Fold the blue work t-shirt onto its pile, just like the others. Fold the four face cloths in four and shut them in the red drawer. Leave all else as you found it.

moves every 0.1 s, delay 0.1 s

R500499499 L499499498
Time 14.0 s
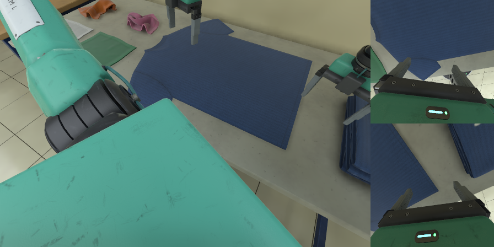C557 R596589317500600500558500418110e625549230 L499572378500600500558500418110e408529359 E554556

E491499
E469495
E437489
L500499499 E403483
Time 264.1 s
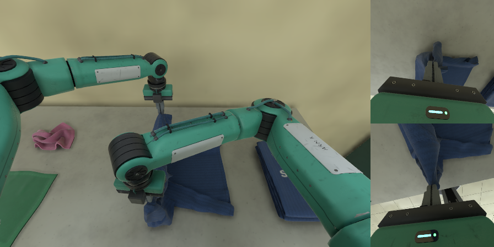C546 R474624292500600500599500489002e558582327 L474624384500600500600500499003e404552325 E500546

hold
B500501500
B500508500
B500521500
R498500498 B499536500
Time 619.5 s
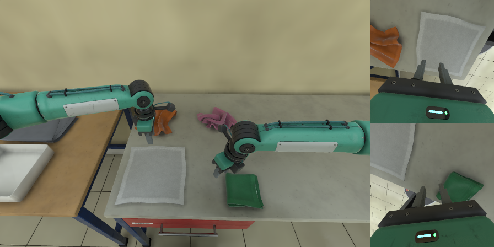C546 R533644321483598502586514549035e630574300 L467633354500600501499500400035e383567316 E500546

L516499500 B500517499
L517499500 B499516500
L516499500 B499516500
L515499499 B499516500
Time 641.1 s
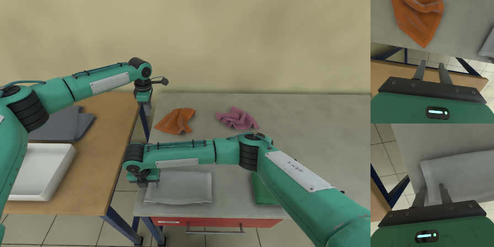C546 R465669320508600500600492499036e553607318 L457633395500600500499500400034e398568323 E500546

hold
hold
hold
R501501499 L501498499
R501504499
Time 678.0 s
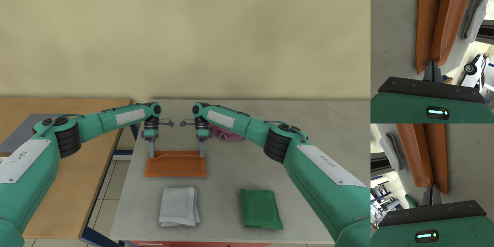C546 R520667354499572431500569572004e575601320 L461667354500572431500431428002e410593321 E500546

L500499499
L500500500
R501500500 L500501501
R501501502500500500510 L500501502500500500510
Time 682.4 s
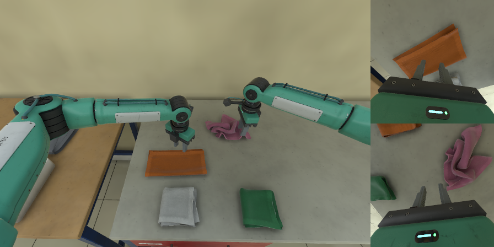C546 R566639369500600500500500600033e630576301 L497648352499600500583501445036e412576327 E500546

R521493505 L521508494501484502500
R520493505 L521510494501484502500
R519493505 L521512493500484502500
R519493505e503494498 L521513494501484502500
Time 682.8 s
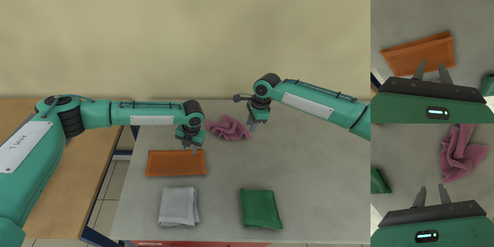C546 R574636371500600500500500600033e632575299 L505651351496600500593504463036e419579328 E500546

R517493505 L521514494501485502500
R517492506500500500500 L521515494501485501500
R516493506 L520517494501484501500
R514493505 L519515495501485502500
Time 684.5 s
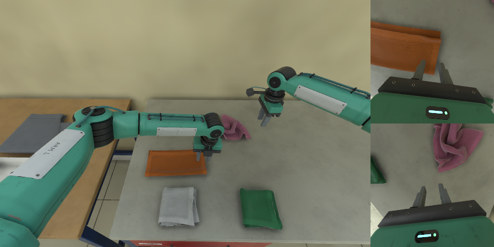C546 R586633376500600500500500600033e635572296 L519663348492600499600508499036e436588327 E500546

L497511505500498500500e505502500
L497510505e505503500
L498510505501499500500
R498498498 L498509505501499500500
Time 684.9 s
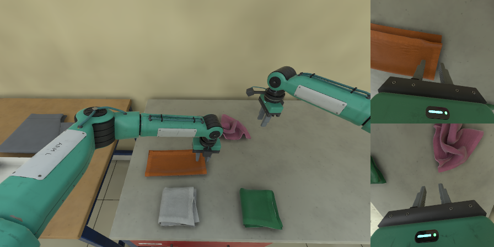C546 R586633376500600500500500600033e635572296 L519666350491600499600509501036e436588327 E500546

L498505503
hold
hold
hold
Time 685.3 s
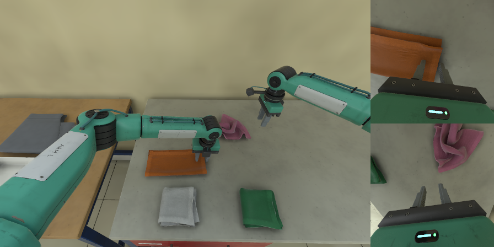C546 R585632375500600500500500600033e635572296 L518669351491600500600509502036e437590327 E500546

L499500500
L499503500
L499504499
L498503498
L498502498
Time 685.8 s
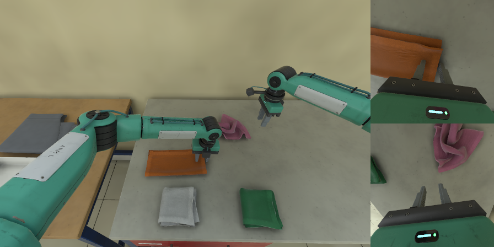C546 R585632375500600500500500600033e635572296 L518670351491600500600509502036e437591326 E500546

R499499499 L499502499
hold
L499501499
hold
L499502499
hold
L499501499
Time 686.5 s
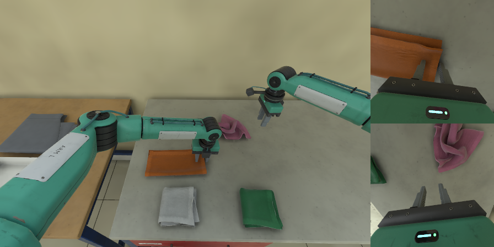C546 R585632376500600500500500600033e635572297 L518671352491600500600509502036e437591327 E500546

L499501499500500500494
L498501499
L497501499500500500491
L497501499
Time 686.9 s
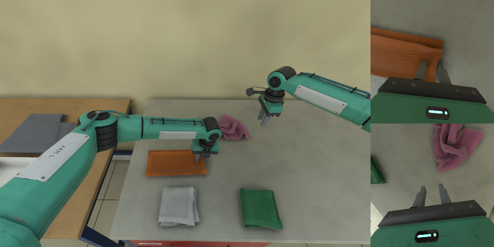C546 R585632376500600500500500600033e635572297 L518671352490600500600510502024e437591327 E500546

L496501499500500499494
L495501498
L494502498500500500494
L495502499
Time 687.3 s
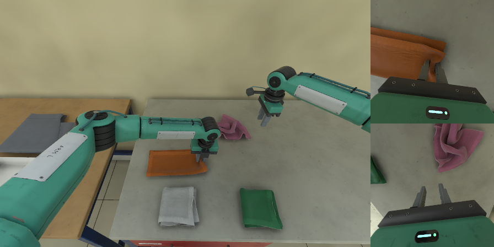C546 R585632376500600500500500600033e635572297 L517671351491600500600509502013e436591327 E500546

L495501499500500500495
L495501499
L496502499500500500495
L497502498500500500495
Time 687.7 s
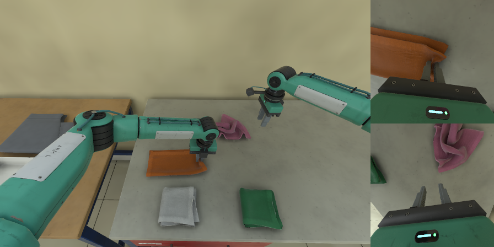C546 R585632376500600500500500600033e635572297 L515671352491600500600509502006e435591327 E500546

L497501498
hold
L498502499
hold
hold
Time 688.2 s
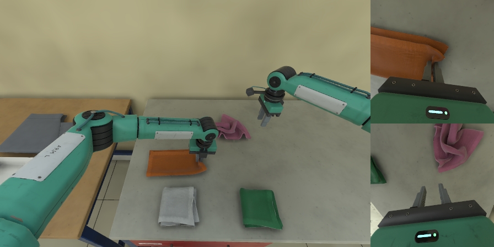C546 R585632376500600500500500600033e635572297 L515671352491600500600509502006e434591327 E500546

hold
L497497499
L496492499
L495489499500500499500
L494487499
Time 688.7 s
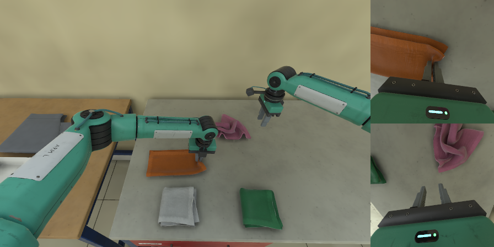C546 R585632376500600500500500600033e635572296 L514668351491600500600509502005e433590327 E500546

L494485498
L493485499
L492485499500500498500
L490485499500500497500
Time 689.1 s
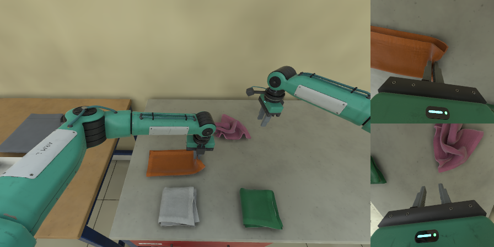C546 R585632376500600500500500600033e635572296 L511662351492600500600508502005e428587327 E500546

L487484499500500496500
L485484499500500496500
L485484499500500496500e478492498
L486485498500500495500e479492498
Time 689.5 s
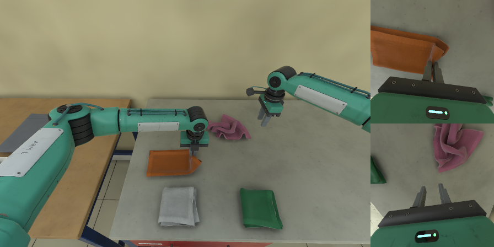C546 R586632375500600500500500600033e635572296 L506656351498600500600502502005e419584327 E500546

L486485498500500494500
L485486499500500493500
L485486500500500493500
L485488499500500492500
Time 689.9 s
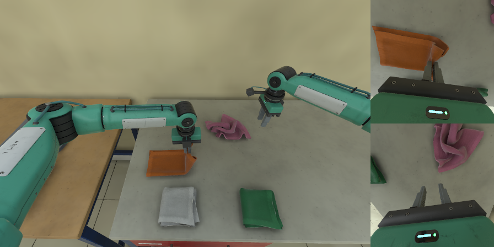C546 R586632376500600500500500600033e635572296 L501650351507600500600493502005e409582325 E500546

L485488498500500492500
L485489498500500492500
L485492499500500493500
L485495499500500492500
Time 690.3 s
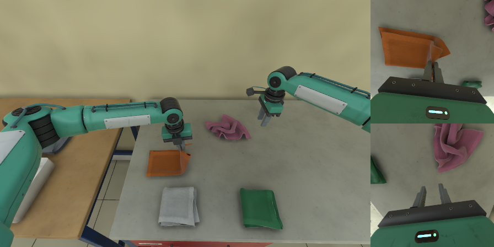C546 R586632376500600500500500600033e635572296 L495646351518598500598482502005e398582321 E500546

L485498498500500491500
L485500499500499491500
L485502498500499491500
L485502498501500491500
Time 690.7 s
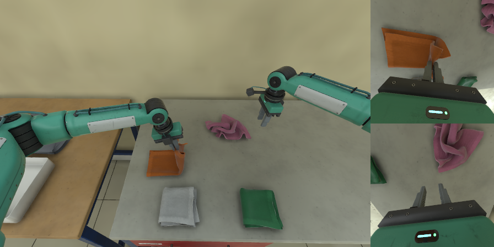C546 R586632376500600500500500600033e635572296 L490646351528596500596472503005e390584316 E500546

L484503499501500490500e477505483
L484504499500500490500
L485505499500500491500
L485506499501500491500
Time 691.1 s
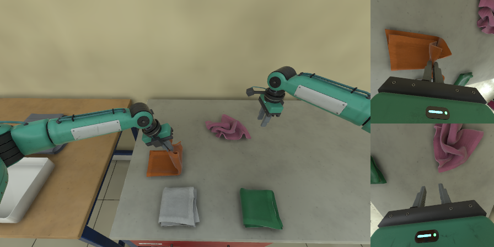C546 R586632376500600500500500600033e635572297 L483648351542591501591458502005e378587307 E500546

L485506499501500490500
L485508498500500490500
L485510498500500490500
L485511499500500489500
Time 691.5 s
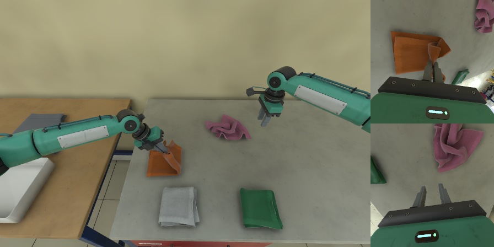C546 R586632376500600500500500600033e635572297 L477652350554584501584446502005e370591299 E500546

L486513499501500489500
L487513499501499490500
L489514498500499493500
L489514499500500495500
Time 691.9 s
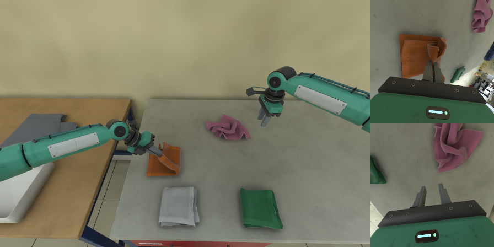C546 R586632376500600500500500600033e635572297 L471658350565576502576435502005e365596292 E500546

L491514498500500495500
L491514498500500495500
L492515499501500496500
L493515499501500497500
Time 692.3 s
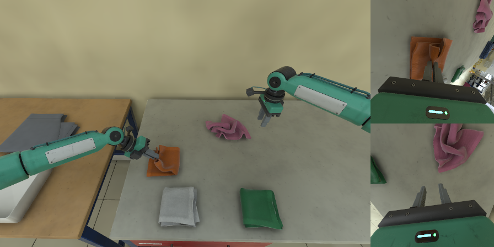C546 R586632376500600500500500600033e635572297 L467664350570572502572430502005e364600287 E500546

L496510499500500498500
hold
hold
hold
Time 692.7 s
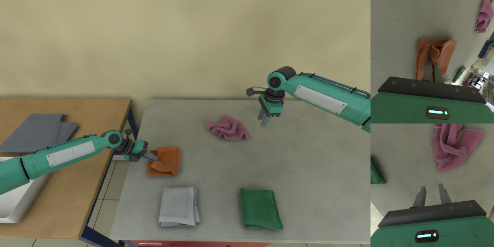C546 R586632376500600500500500600033e635572297 L466667350571571501571429502005e364602286 E500546

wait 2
L499500499500500500510
L499499499500500500504
hold
L499498499500500500508
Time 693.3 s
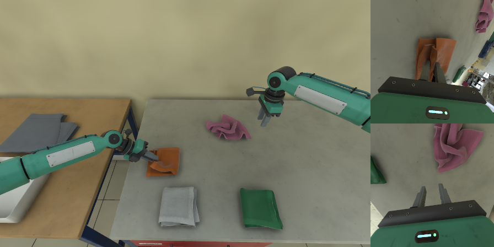C546 R586632376500600500500500600033e635572297 L466667350571571501571429502008e364602286 E500546

L499497499500500500516
L499496499e500497502
L498497499e500496503
L495497499
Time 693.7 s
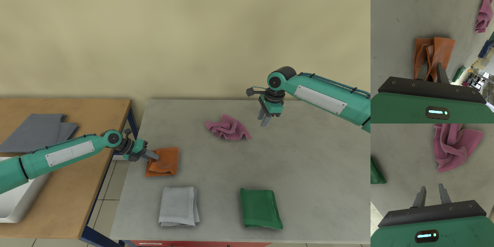C546 R586632376500600500500500600033e635572297 L466666350571571501571429502024e364601286 E500546

R500499499 L492498499500500501500
L488497499501500502500
L485497498501500502500
L483497498500500502500
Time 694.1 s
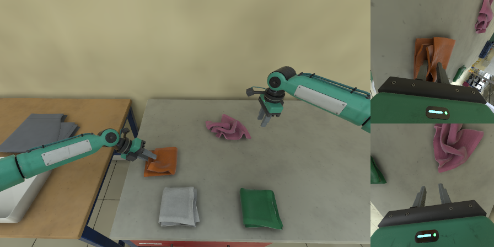C546 R586632376500600500500500600033e635572297 L463665350570572502572430502024e362599285 E500546

L483497498500500502500
L486496499500501502500
L490495499500501503504
L496492500503505506500
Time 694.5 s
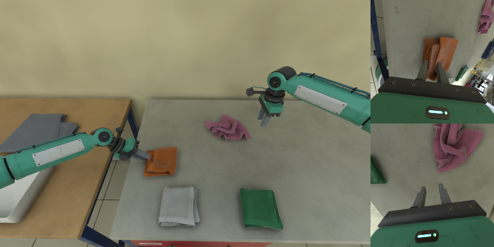C546 R586632376500600500500500600033e636572297 L455664350567574501574433501025e359596283 E500546

L501488501506510510500
L504482504507513513500
L505478505507514514503
L505474506507514513500
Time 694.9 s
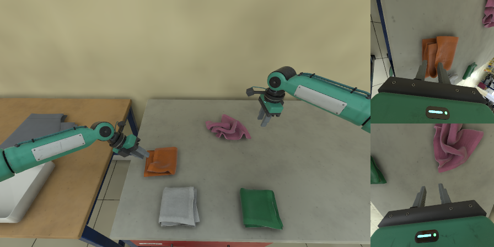C546 R586632376500600500500500600033e636572297 L456660351558581499581442488028e360593287 E500546

L506473507507513513500
L507473508507513513500e515482526
L509474509507514513503e517481527
L509477509506514513500
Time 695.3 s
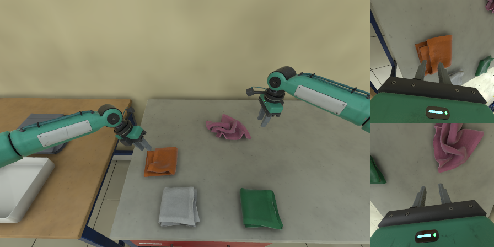C546 R586632376500600500500500600033e635572297 L458649354541591499586461467031e365586296 E500546

L510481508506513512500
L511486508505514510500
L513488508504516507500
L516489509503517505500
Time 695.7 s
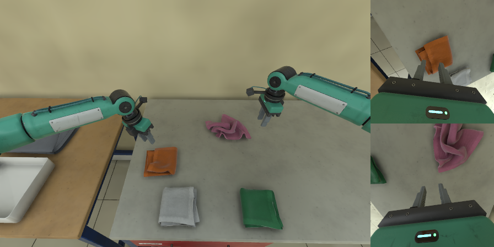C546 R586632376500600500500500600033e635572297 L463641359524597500581480444034e374579307 E500546

L519490510502517504500
L522491511502517505500
L525491511502517505500
L529491511502517505500
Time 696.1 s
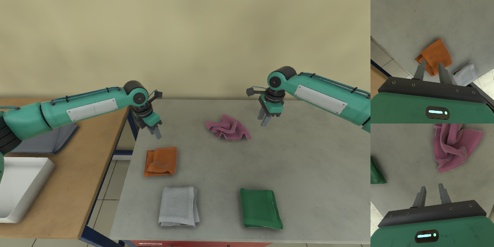C546 R586632376500600500500500600033e635572296 L470637363518598498568486428034e382578313 E500546

L531492511502517505500e538492522
L533492512503517505500e540491521
L535493512503517504500e543492520
L538495513503517504500
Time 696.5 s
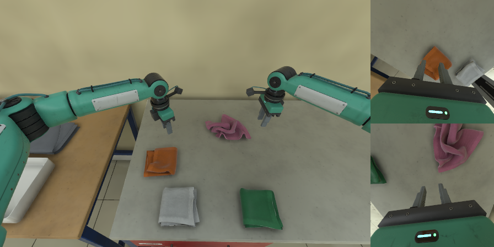C546 R586632376500600500500500600033e635572296 L485634368509600497546494411034e402574324 E500546

L539495514503517505500
L540496514503517505500
L539497513502516504500
L524499507501510503500
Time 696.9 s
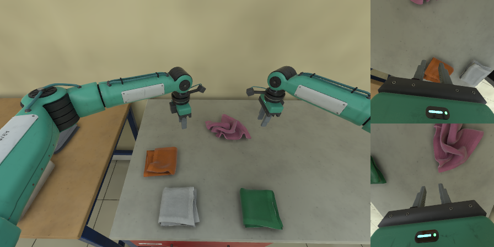C546 R586632375500600500500500600033e635572296 L501632374502600499523499403034e422572329 E500546

L508499502
hold
hold
L499499499
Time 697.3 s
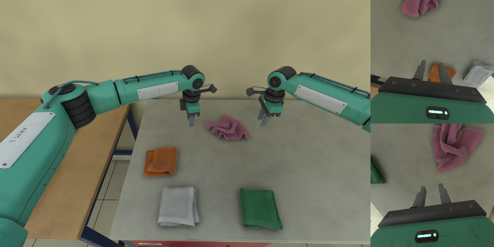C546 R585632375500600500500500600033e635572296 L506632376499600500517500401034e425571330 E500546

hold
L494500496500497499500
L482500492500491497500
L473501489499487495503e468504494
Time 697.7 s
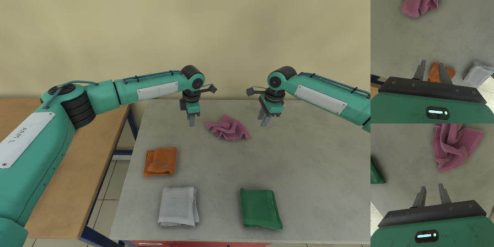C546 R585632375500600500500500600033e635572296 L504632375500600500520500402034e420572329 E500546

L471501488498486495500e466503492
L473502488498486495500
L475503488498486495500
L475503489499486495500
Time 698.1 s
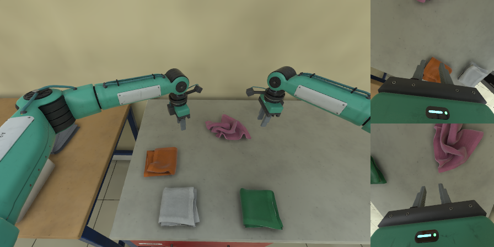C546 R586633375500600500500500600033e635572296 L493634371508600499539496408037e406574326 E500546

L475504489499486495500
L476504489498486495503
L477504489498487495500
L478505489498487495500
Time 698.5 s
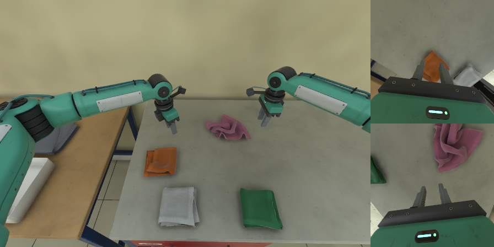C546 R586633375500600500500500600033e635572296 L484635367514599499555491417040e396577321 E500546

L479505490498486496500
L480505491497486495500
L481505491496486494500e478505485
L482506491494486493500
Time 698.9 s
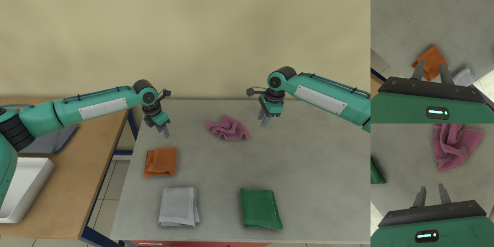C546 R586633376500600500500500600033e635572296 L475638363523597500571483431040e383580313 E500546

L482507491494486492500
L483508491494486492500
L483508491494486492500
L484508491494486492500
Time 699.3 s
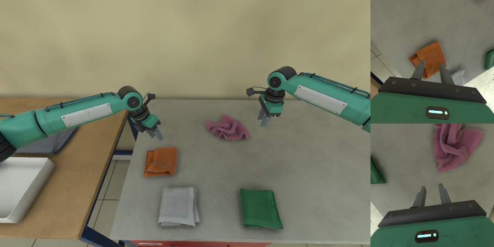C546 R586632376500600500500500600033e635572296 L468641360533594497580470449040e374583305 E500546

L484510491494486493500
L485510492493486493500
L486510493493486492500
L487511492494485492500
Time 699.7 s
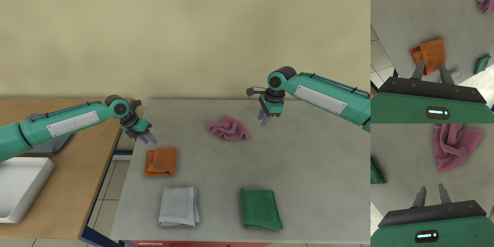C546 R586632376500600500500500600033e635572297 L462645357544590496585457470040e366587297 E500546

L487512492494486493500
L488511493494486493500
L489512493494486492500e489504484
L492510494495489494500e492503488
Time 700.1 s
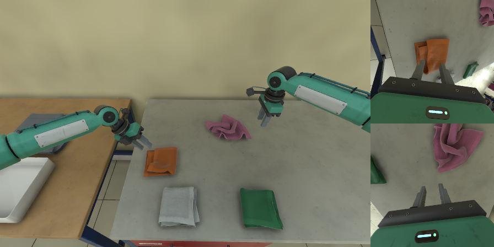C546 R586632376500600500500500600033e635572297 L457651354554584498584446492040e361590289 E500546

L496505497498494497500
L499500499
hold
hold
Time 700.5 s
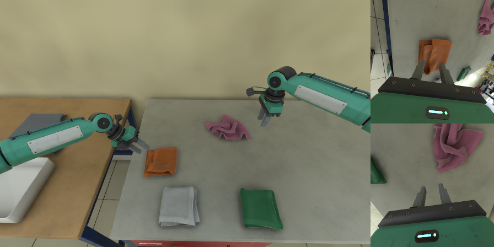C546 R586632376500600500500500600033e635572297 L455653353558582501582442500040e359590287 E500546

L506502499500500506507
L511505500499500511514
L515505500499500514500
L513506500500499515508
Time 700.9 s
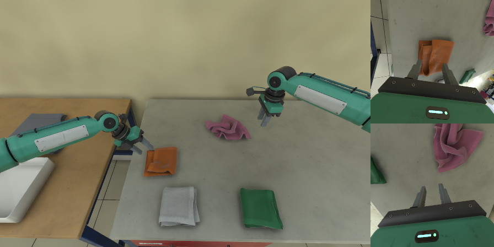C546 R586632376500600500500500600033e635572297 L458655354547588500588453501054e364589293 E500546

L512506500500499515500
L510507500500499514507
L508508500500500514500
L507508500500500514507
